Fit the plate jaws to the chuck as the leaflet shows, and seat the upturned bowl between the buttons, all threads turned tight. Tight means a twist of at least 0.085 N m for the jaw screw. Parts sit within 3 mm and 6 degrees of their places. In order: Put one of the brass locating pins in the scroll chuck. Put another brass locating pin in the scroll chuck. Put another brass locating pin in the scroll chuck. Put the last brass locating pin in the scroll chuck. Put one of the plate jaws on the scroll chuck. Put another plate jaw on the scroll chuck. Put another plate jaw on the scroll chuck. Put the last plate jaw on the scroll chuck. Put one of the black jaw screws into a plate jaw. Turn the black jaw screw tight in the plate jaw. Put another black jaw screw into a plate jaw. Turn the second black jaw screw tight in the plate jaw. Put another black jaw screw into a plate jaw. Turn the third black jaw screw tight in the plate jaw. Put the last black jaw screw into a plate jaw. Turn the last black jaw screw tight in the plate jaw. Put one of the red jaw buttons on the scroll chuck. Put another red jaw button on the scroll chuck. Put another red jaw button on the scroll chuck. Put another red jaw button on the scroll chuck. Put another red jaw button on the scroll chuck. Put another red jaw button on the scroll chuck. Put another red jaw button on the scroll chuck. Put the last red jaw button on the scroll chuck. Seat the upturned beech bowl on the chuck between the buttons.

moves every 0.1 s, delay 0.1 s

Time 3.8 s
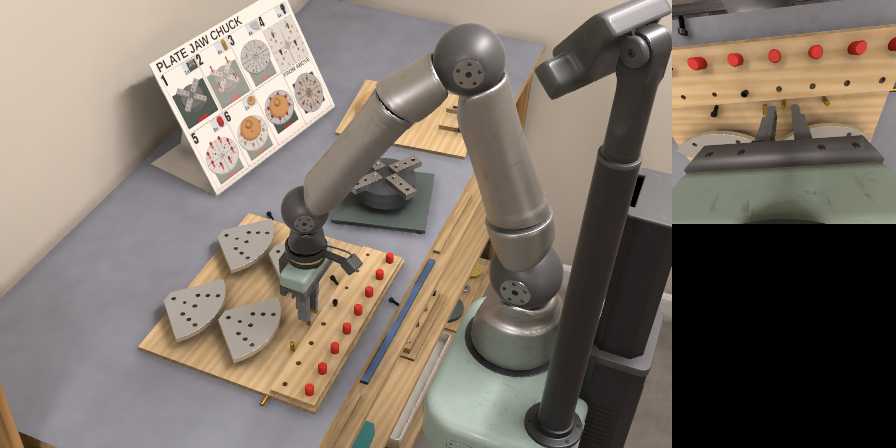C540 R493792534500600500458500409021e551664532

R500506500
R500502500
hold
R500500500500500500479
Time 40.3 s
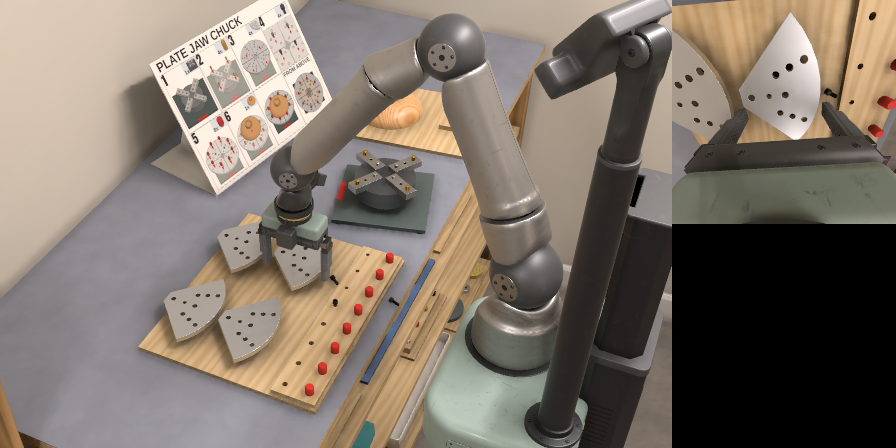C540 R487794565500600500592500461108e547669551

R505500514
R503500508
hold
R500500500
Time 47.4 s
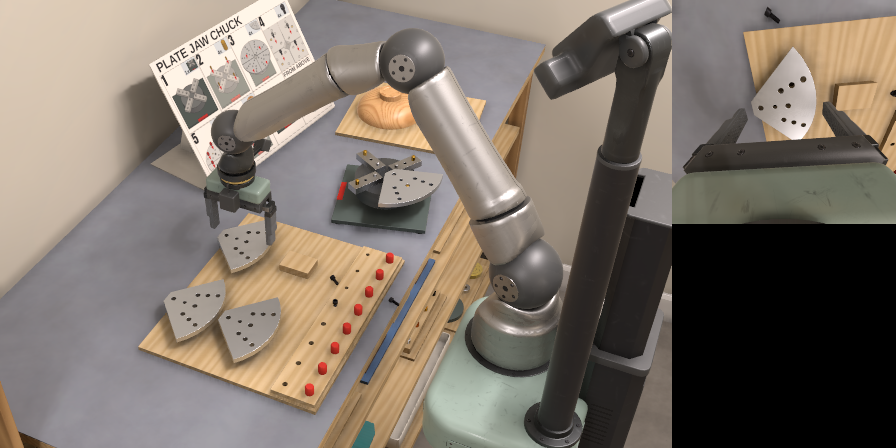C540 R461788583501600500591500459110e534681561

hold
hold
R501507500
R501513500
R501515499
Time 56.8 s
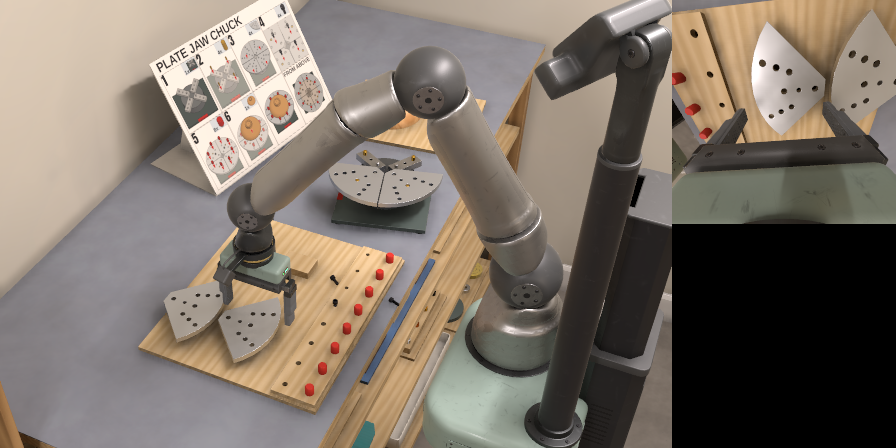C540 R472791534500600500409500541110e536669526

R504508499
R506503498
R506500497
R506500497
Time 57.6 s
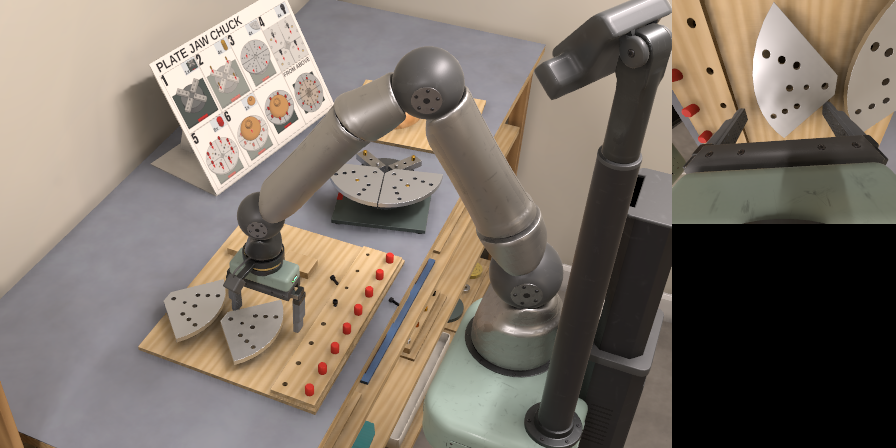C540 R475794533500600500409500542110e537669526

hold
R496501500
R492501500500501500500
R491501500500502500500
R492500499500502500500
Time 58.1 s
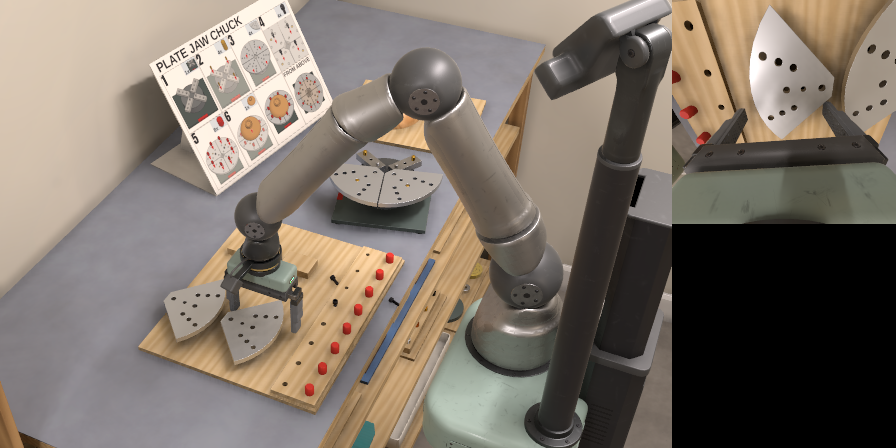C540 R473794533500600500409500542110e535670526

R492500493
R492500487
R493500485
R493500487
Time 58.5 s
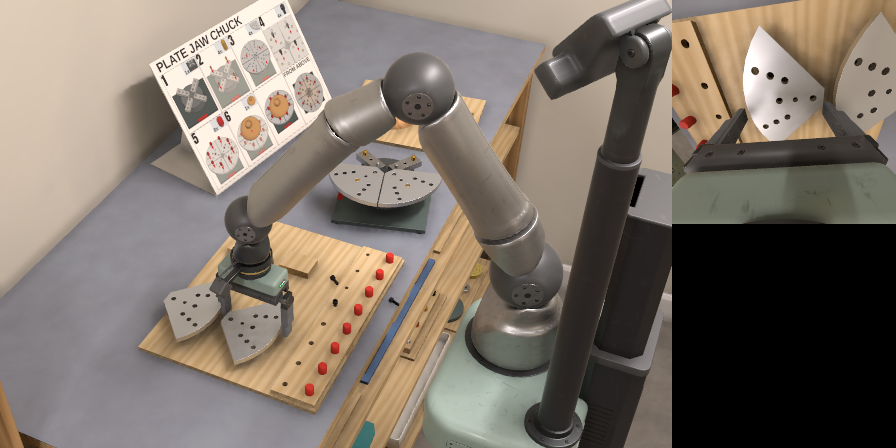C540 R470794530500600500410500544110e533671524

R496500492
hold
R500500500
R500500500500500500460
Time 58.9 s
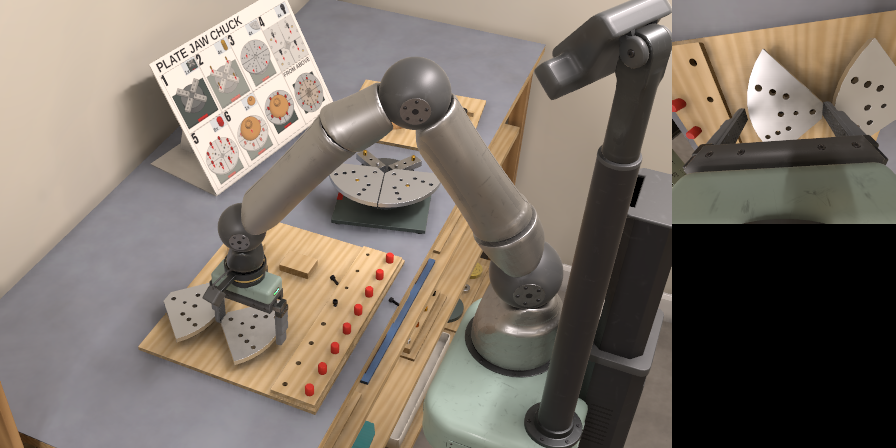C540 R468794526500600500410500544110e532671523

R500500500500500500460
R500500500500500500460
R500500500500500500490
R500500500500500500490
R500500500500500500490
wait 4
R500488500
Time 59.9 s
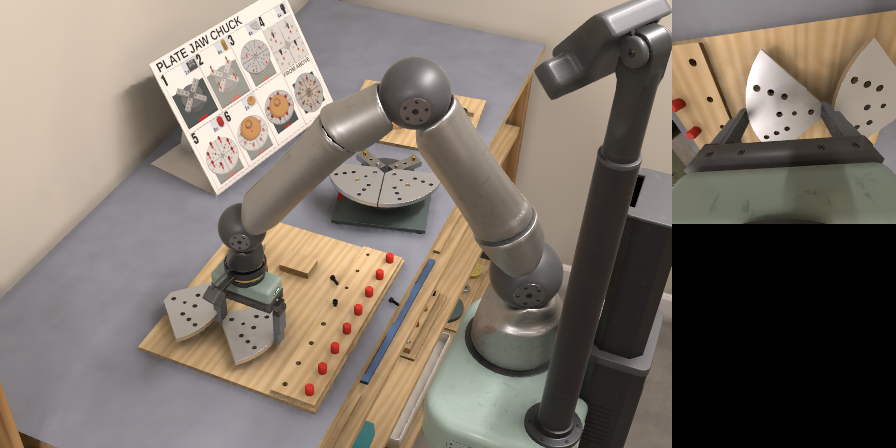C540 R468794526500600500410500544102e532671523

R501476501
R506465508500498500500
R512463518500495499500
R520473529500492500500
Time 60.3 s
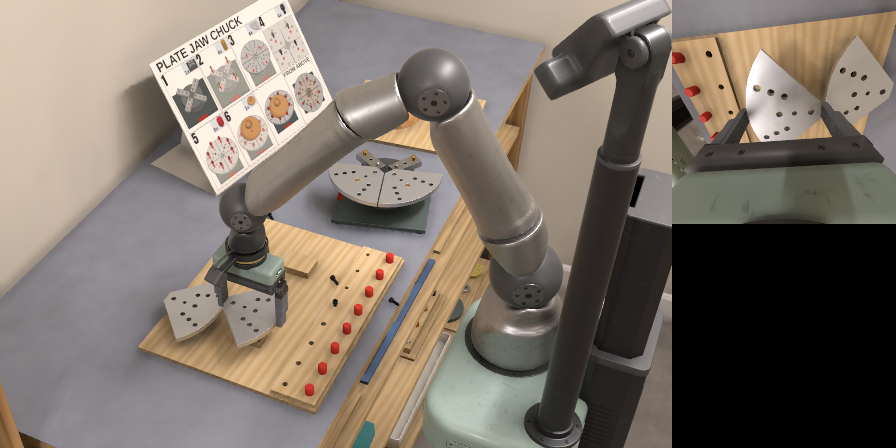C540 R470783529500600500409500541102e539668523

R526488537500489500500
R529495542500488499500
R529496543500488499500
R529497542500489500500
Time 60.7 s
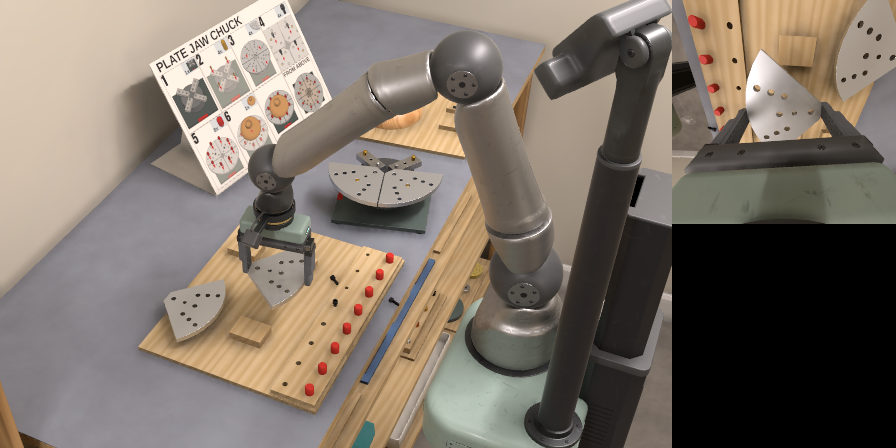C540 R481778545500600500403500526102e550664527

R529497541500489500500
R529496542500488500500
R530497543500488499500
R529497542500488500500
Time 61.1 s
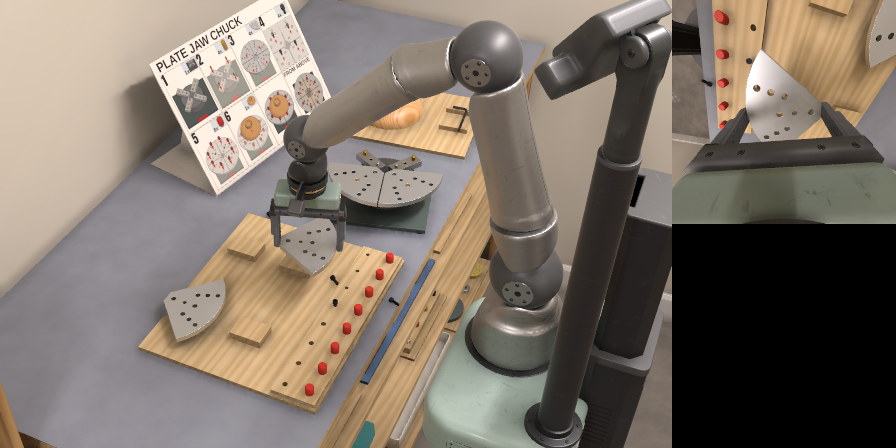C540 R495776564500600500400500508102e557662530

R529497542501488500500
R530496542501488500500
R529496542500488499500
R529496542500488499500
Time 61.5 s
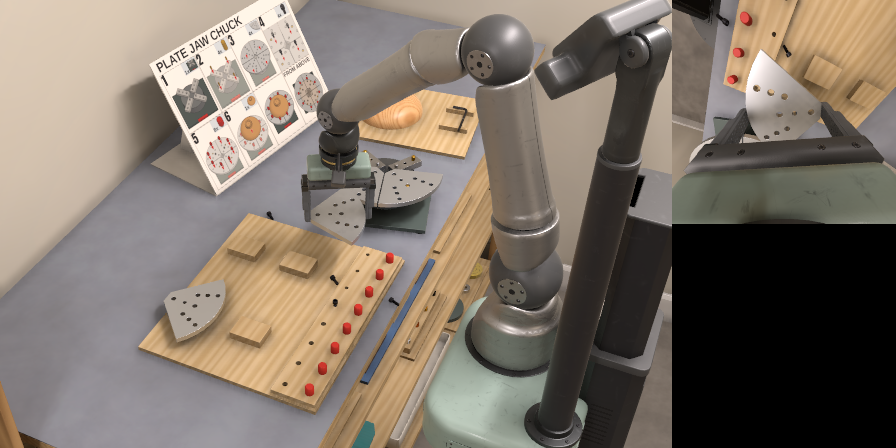C540 R509775585500600500401500487102e562661535

R529497542500489500500
R529497542500488500500
R530497542501488500500
R529496542501488500500
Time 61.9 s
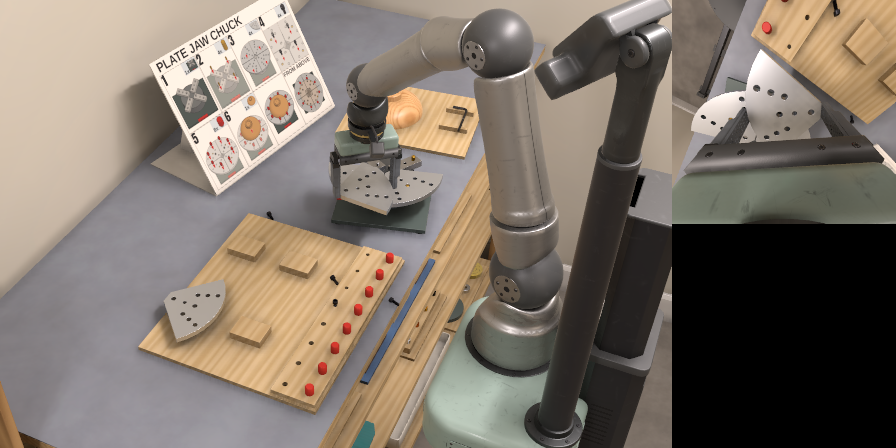C540 R521774601500600500404500471102e562662540

R529496542500488499500
R529497542500488499500
R529497541500489500500
R529498541501489500500
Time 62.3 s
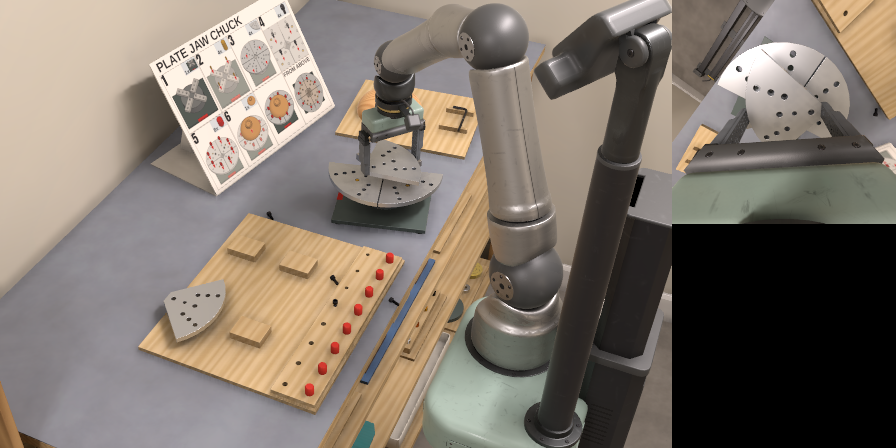C540 R534773620500600499411500454102e562664548

R527502538501489500500
R518510525500493500500
R508515512500497500500
R501511504
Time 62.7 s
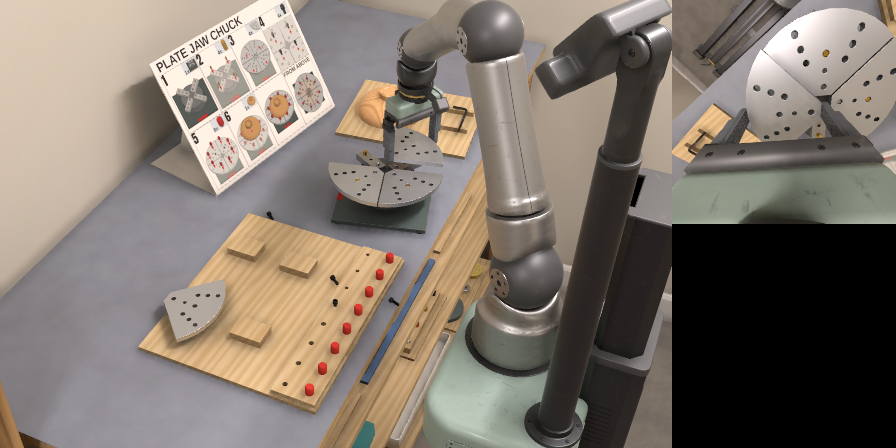C540 R544777633500600499418499443102e562669560

hold
hold
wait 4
R500503499
R500507499500499500500
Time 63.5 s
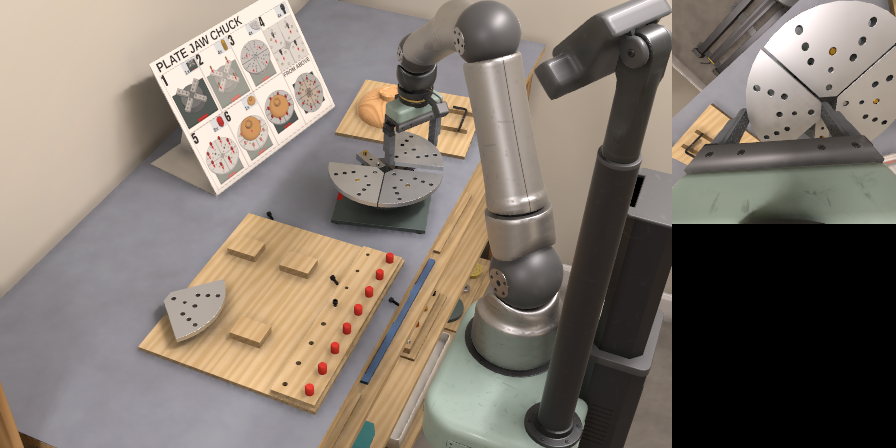C540 R543778634500600500418500443102e562669560

R500509500
R501508500
R500504500
R500501500
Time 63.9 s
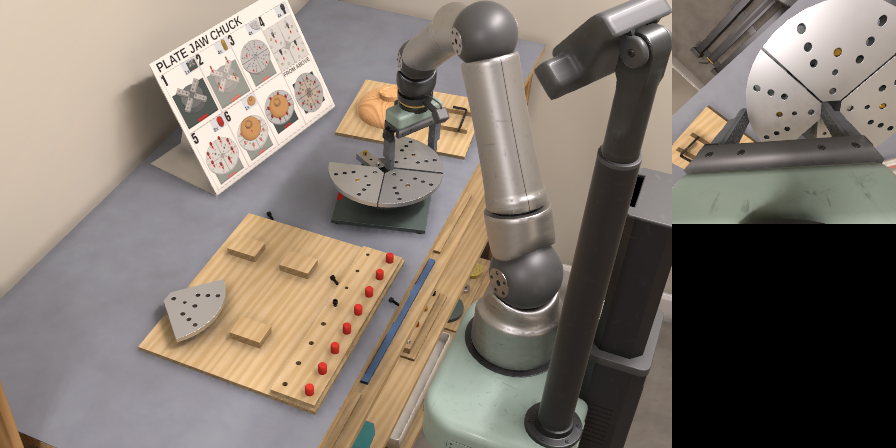C540 R544781634500600500419500442102e561670562

hold
hold
R500501499500500500510
hold
hold
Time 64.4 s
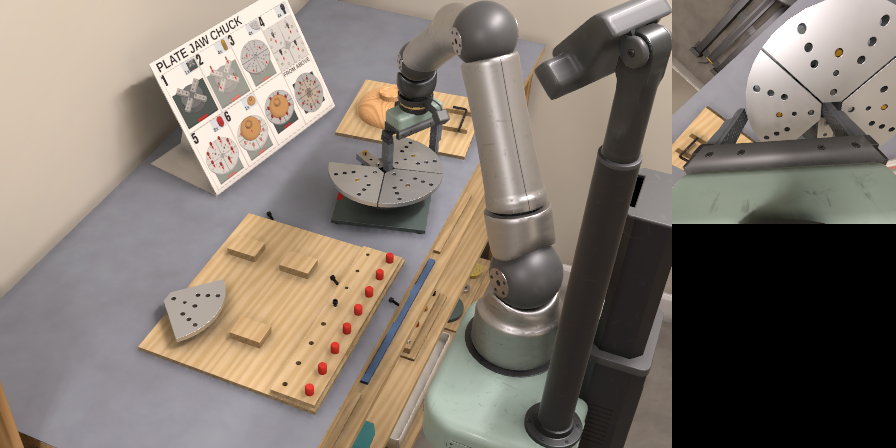C540 R544782633500600500419500442110e561670562

hold
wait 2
R500488500
R497477497500501500500
R485478486500504500500
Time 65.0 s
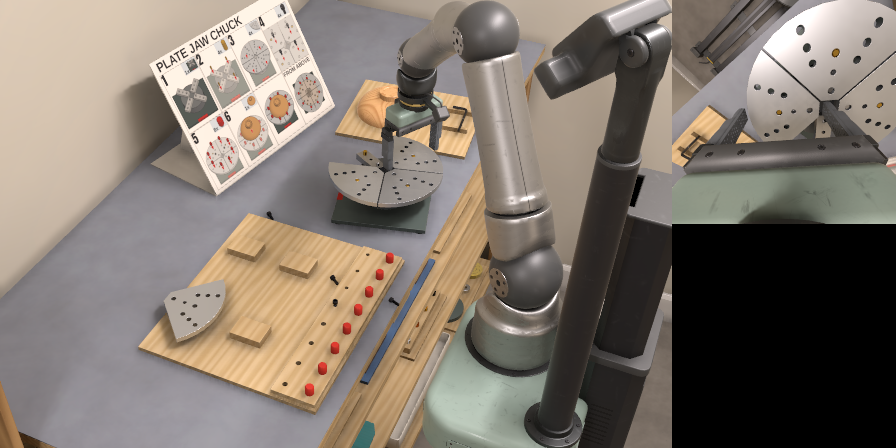C540 R543778633500600500418500442110e561670561

R471487474500508499500
R464495467500511499500
R462500465500512500500
R462503464500511500500
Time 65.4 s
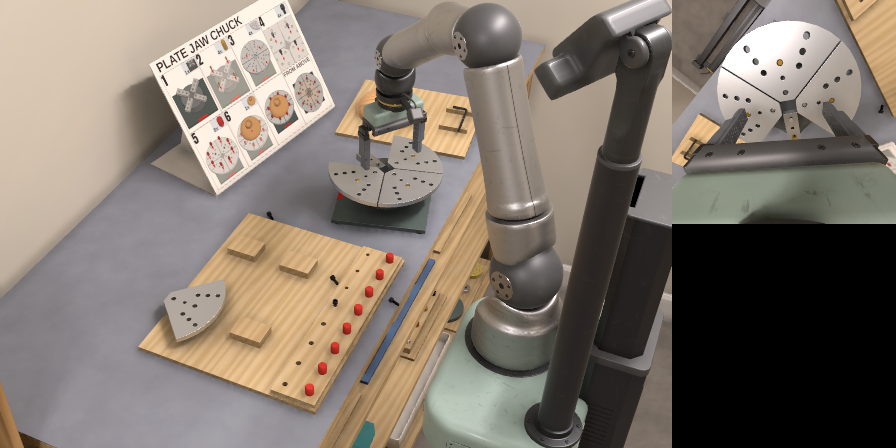C540 R531773622500600500411500453110e560666552

R461503464500511500500
R461503464500511501500
R461503464500511501500
R461502464500511500500
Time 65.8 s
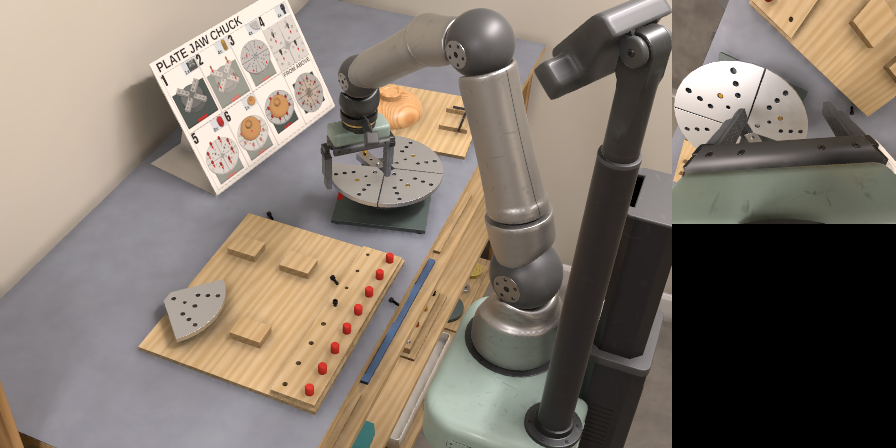C540 R514775606500600500405500469110e557665545

R462503464499511500500
R462503464499512500500
R461503465500512500500
R461503465500511501500
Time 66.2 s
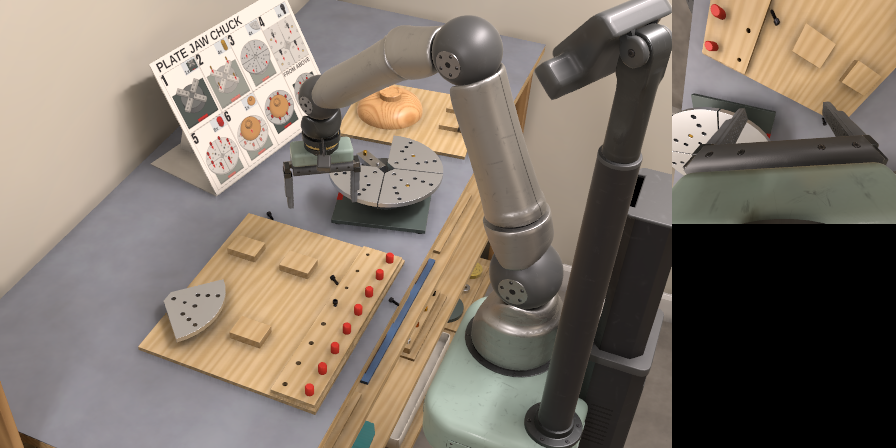C540 R496776590501600500401501487110e552665540

R461503464500511501500
R462503464500511500500
R461503464500511500500e482506494
R462503464500511500500
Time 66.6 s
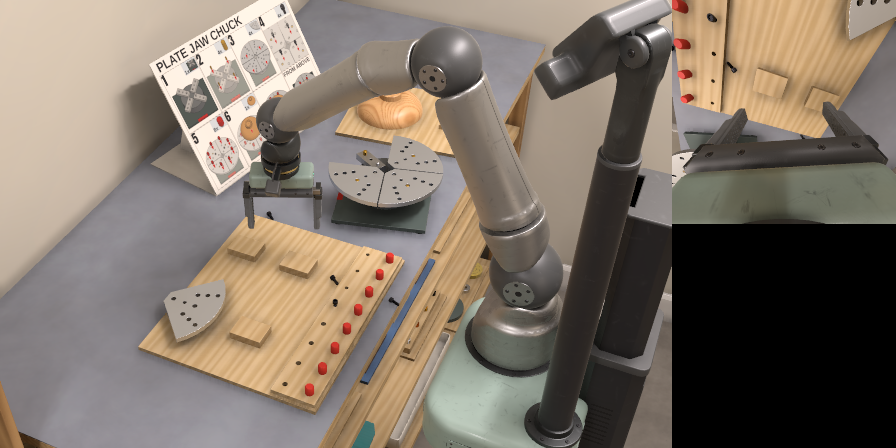C540 R479777574501600500400501504110e544667536

R462502465500511501500
R461503464500511501500
R461503464500512500500
R461503464500512500500
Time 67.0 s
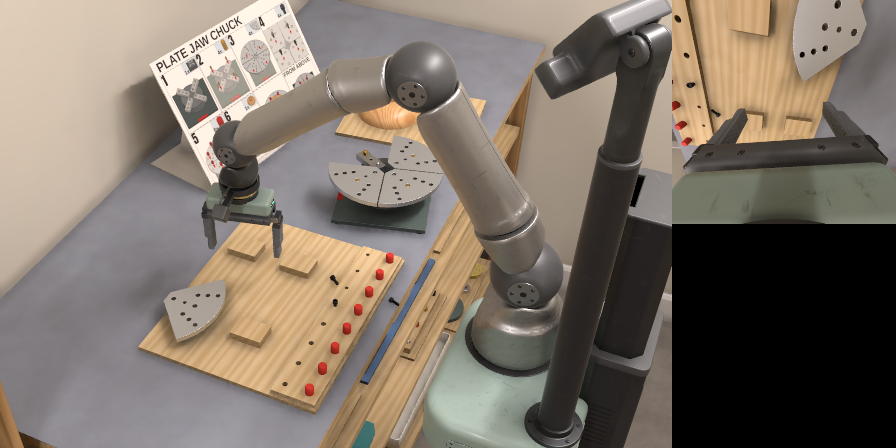C540 R462778558500600500402500521110e535671532

R462504465500511501500
R464508466499510501500
R467514469499509500500
R478519481500506500500
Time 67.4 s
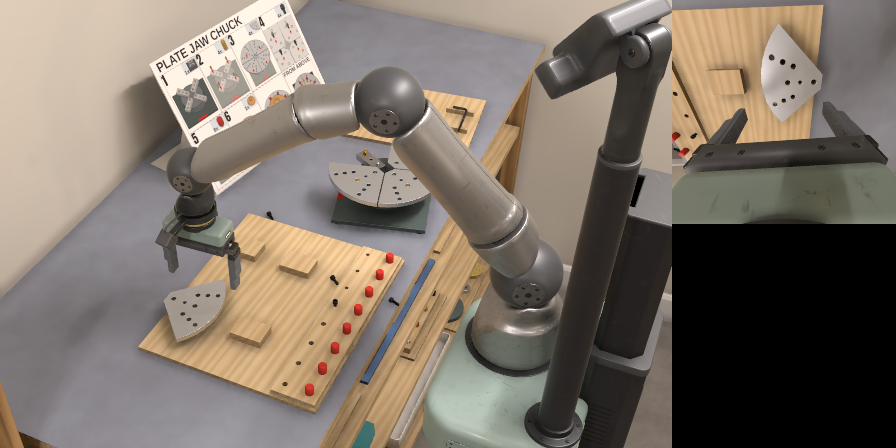C540 R444782541501600500408501539110e521680525

R491520492500503501500
R498512498500501501500
hold
hold
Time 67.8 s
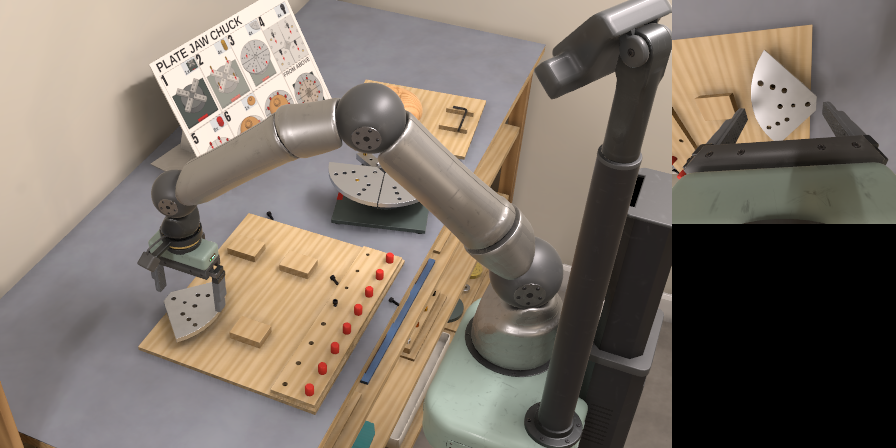C540 R441788539500600500409500541110e517683524

hold
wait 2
R500507501
R500514501
R500515500
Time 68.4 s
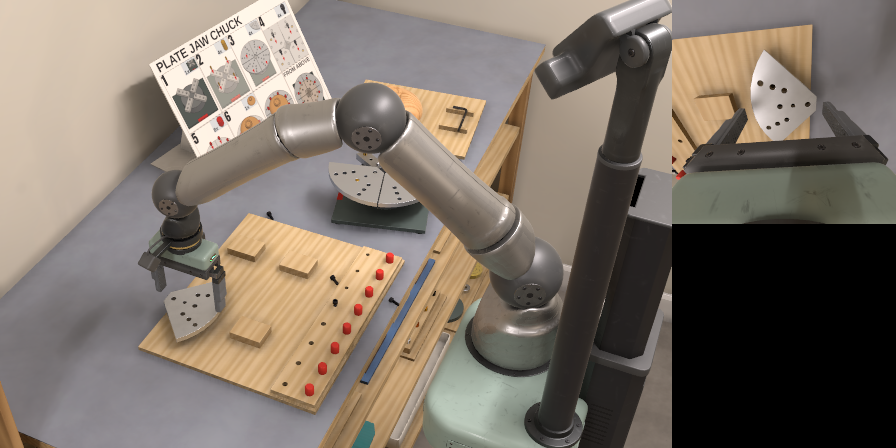C540 R441789539500600500409500541110e517683524

R500512500
R500507500
hold
hold
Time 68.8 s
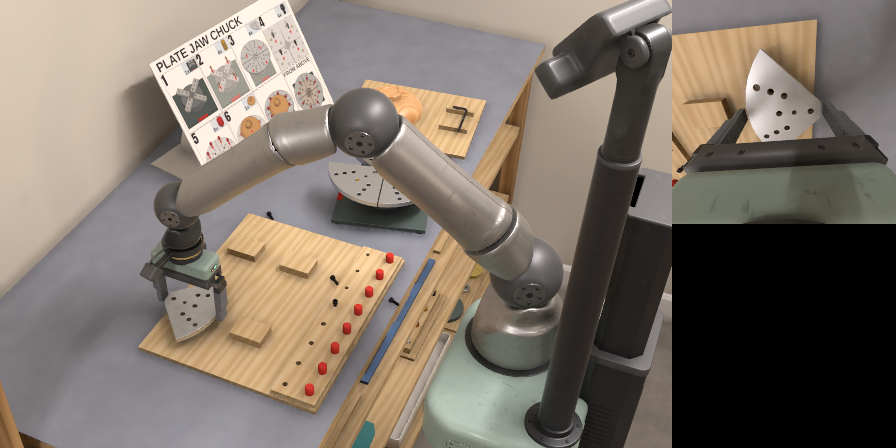C540 R441794539500600500409500541110e515685524

R500500500500500500460
R500500500500500500460
R500500500500500500460
R500500500500500500490
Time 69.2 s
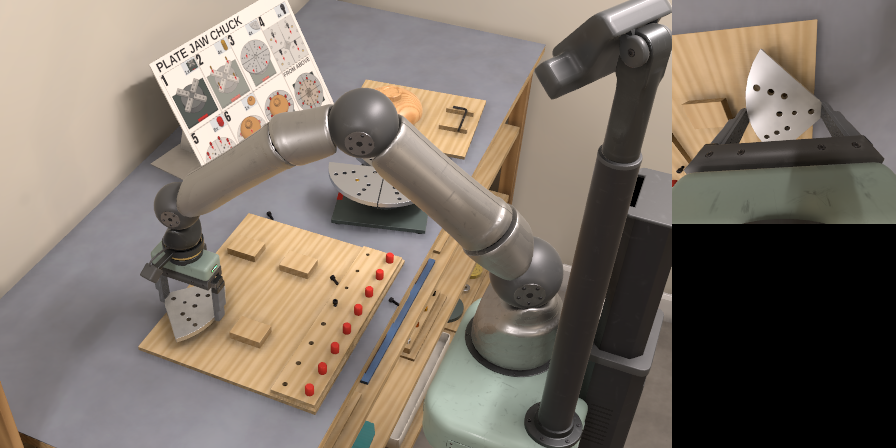C540 R441794539500600500409500541102e515685524

R500500500500500500490
R500500500500500500490
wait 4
R501488501500499500500
R504477504500497500500
R513475516500488500500
R523481529500479500500
